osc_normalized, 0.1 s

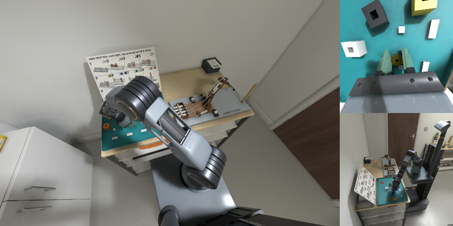R 444 255 22, 5 -37 -93, -99 -16 1, 27. Base. Camera 8 145 682, 54 -17 -82, -30 -95 0

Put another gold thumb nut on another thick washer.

[0.000, 0.001, 0.031, 0.000, 0.000, 0.000, 0.99, 0.000, 0.000, 0.000]
